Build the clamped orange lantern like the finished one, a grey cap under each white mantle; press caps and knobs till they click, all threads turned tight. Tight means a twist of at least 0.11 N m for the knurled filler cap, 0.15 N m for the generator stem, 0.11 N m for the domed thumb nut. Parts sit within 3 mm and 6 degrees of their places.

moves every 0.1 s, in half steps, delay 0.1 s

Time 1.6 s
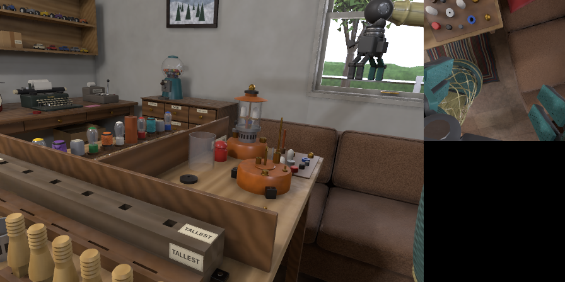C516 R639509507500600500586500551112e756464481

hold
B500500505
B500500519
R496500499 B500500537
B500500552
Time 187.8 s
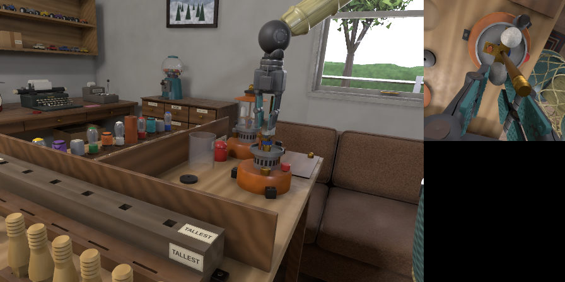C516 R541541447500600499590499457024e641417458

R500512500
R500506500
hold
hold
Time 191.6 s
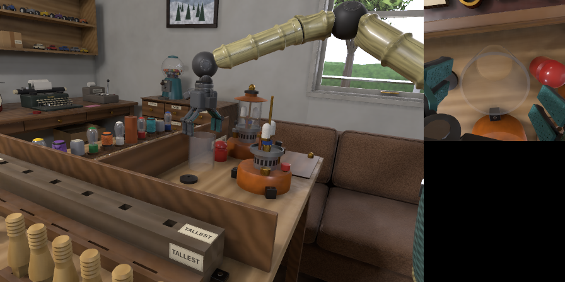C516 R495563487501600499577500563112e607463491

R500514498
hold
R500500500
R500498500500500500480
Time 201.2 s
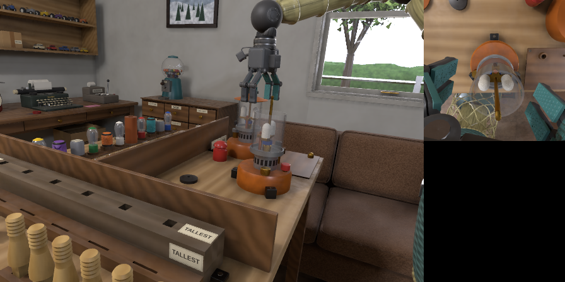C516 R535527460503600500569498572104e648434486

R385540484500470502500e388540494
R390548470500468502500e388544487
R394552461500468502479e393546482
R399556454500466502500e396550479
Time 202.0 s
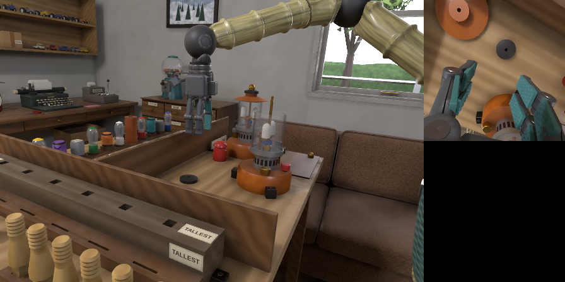C516 R491548445503600500527499596061e602455479

R412566441499468502500e412564459
R414570440499470502500e416568456
R419574445501472504500e420570455
R432578454501476504500e431568461
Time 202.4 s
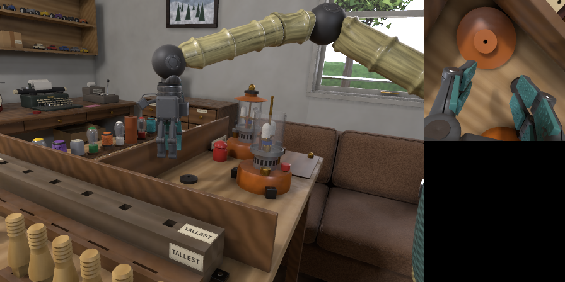C516 R472562433502600500505500600061e582469470

R447576465500482502500e445564468
R467556481500488502500
R486536493
R498516499
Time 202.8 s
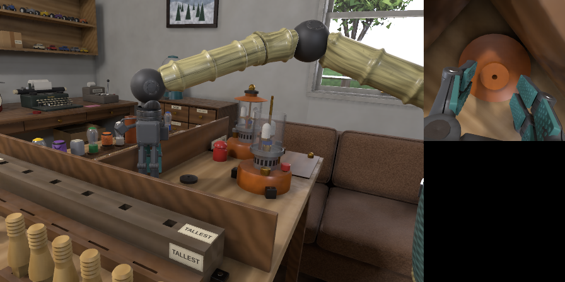C516 R462577427502600501493500600061e570482463

hold
hold
hold
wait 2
R500498500
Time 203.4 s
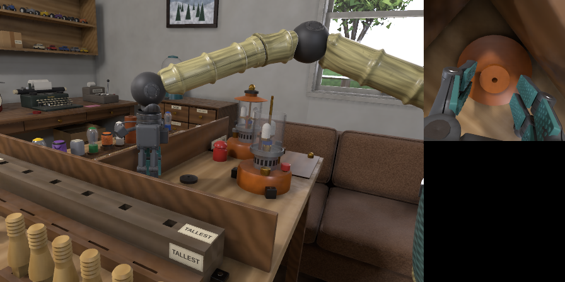C516 R462578427501600501493499600061e569483463

hold
hold
hold
R502518501498498500500
R502532501
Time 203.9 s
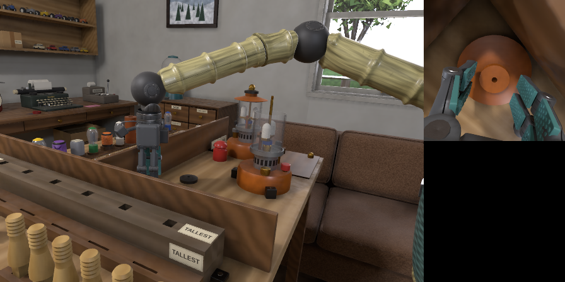C516 R462578427501600501493499600061e569483463

R500532500
R500518498
R500508500
hold
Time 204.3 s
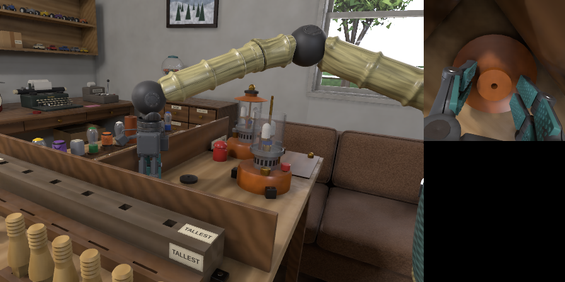C516 R462583427501600500492500600061e569486464

hold
R501500498500500500460
R501500498500500500460
R500500500500500500460
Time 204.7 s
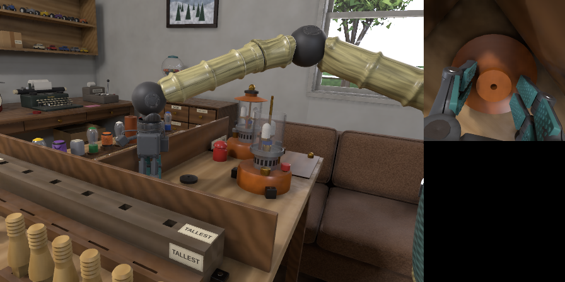C516 R462584427501600500492500600058e569486464

R500500500500500500490
R500500500500500500490
R500500500500500500490
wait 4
R504470501e510488506
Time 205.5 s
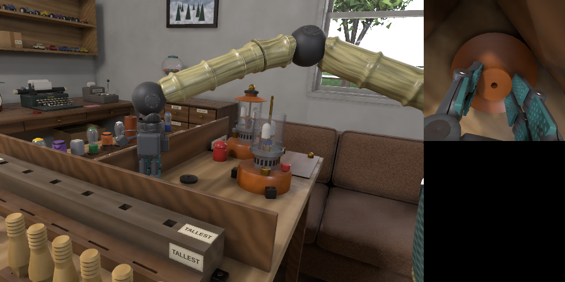C516 R462584427501600500492500600045e568486464

R514438505e521468511
R531408511e539444519
R549394515e553428526
R563394522e565424532
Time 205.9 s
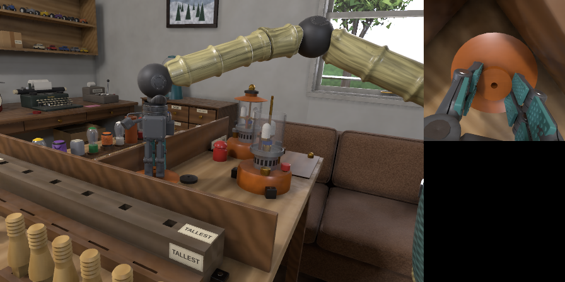C516 R467570428501600500492500600045e573479466

R572396526e572428536
R578400527e579432537
R581404528e582436536
R585406529e586440535
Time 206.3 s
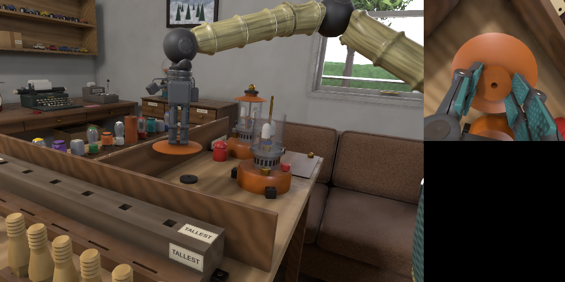C516 R482548434500600500492500600045e589463474

R587410529e588444533
R589414530e592448532
R592416532e594454531
R594420533e598460531
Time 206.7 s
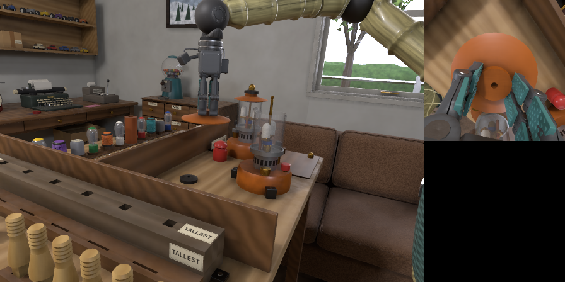C516 R501529440500600500492500600045e608451481

R597424535e601466530
R601430536e603472529
R603436535e605478529
R607446536e608484530
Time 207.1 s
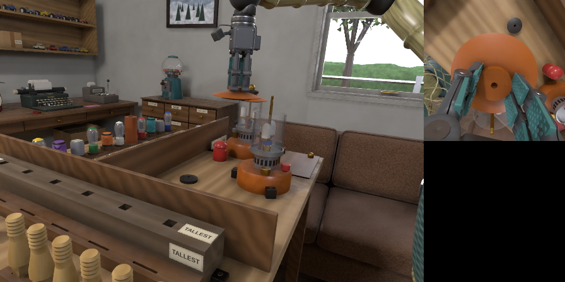C516 R522514448500600500492500600045e631443488

R605458535e605492529
R589484530e588502525
R567508523e563510522
R539522516e535510517
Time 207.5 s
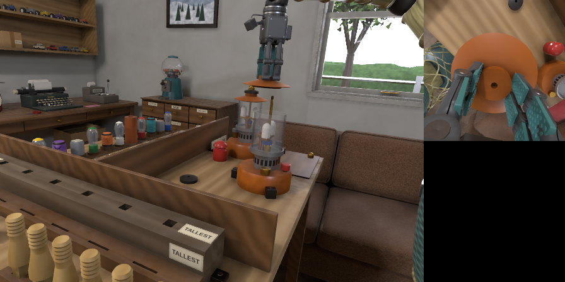C516 R542507455500600500492500600045e653441494

R516526507e511508510
R504518501e501506504
Re498502500
hold
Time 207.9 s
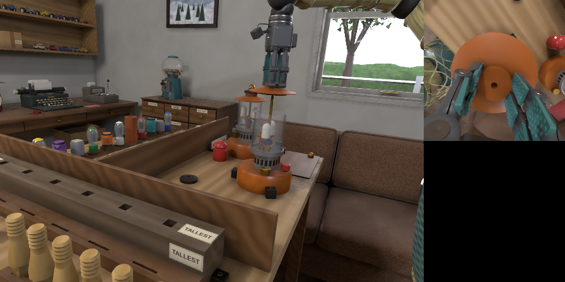C516 R546512456501600500492500600045e658443497

hold
hold
hold
R500498498
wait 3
R502502500
R504504499
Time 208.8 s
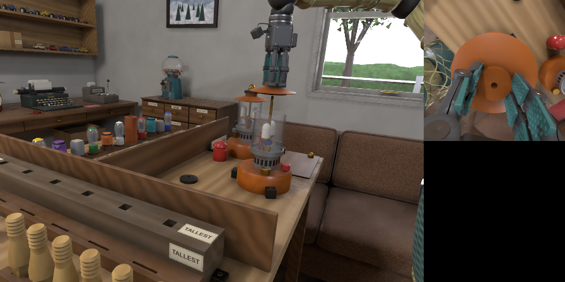C516 R546512456501600500492500600045e658443497

R502504500
R500506500
R500510500
R500514498
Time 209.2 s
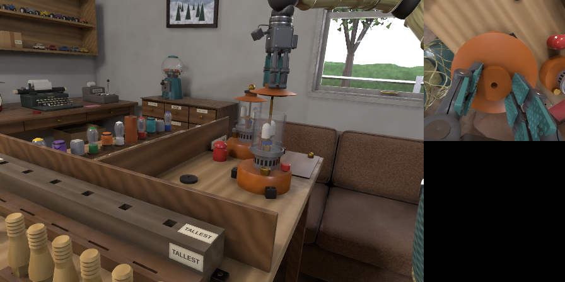C516 R546513456501600500492500600045e658443497

R500530498
R500548500e490514511
R500550500e491518514
R500542500e492514510
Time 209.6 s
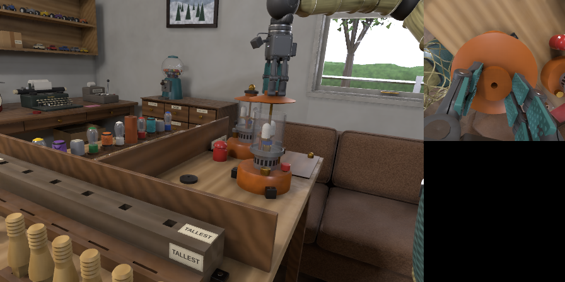C516 R546519456501600500492500600045e657445498

R500528498e493510506
R500520498e495506503
R500512498e497504503
Re498502500
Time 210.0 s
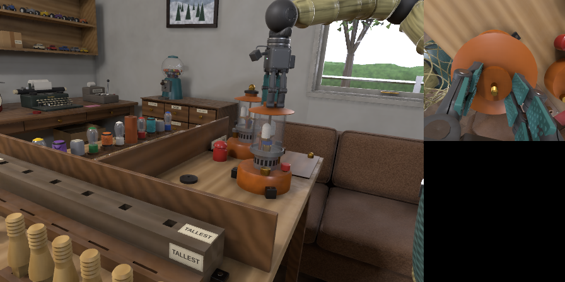C516 R546527456501600500492500600045e655447500

hold
hold
R500500500502500500511
hold
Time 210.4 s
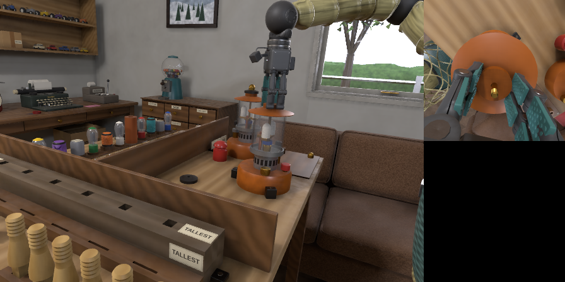C516 R546527456501600500492500600045e655447500

R500500498
hold
hold
hold
R498476500
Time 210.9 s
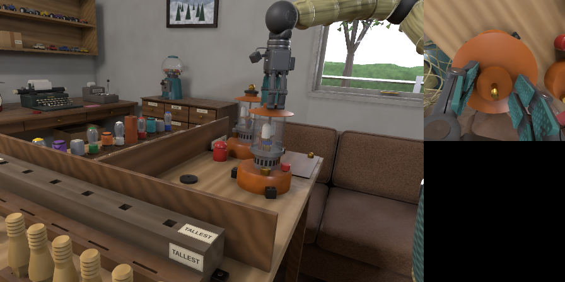C516 R546527456501600501492499600056e655447500

R494452499500502500500e502490491
R477448497
R456462498500502500500
R430492500500504498500
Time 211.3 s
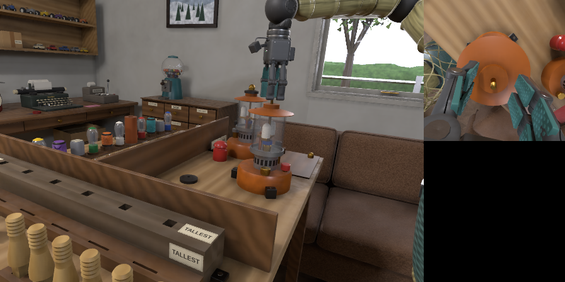C516 R544520456501600501493499600056e655445498

R411520498500504500500
R401546499500506500500e404520486
R401562499500506500513e401530488
R403574498500506502500e403534488
